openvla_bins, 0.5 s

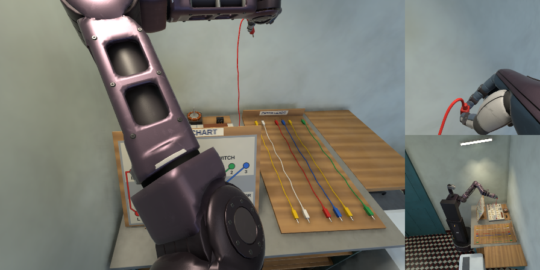R 141 -308 518, -6 14 99, 58 -80 15, 2, tips 13 28 104, 15 47 105, 6 38 53, -8 36 46, -19 35 42. Base. Head -80 42. Camera 603, 0 -74 -67

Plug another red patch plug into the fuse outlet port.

129 128 128 128 128 128 0 129 128 128 128 128 128 128 128 128 128 128 128 128 128 128 134 130 141 128 128
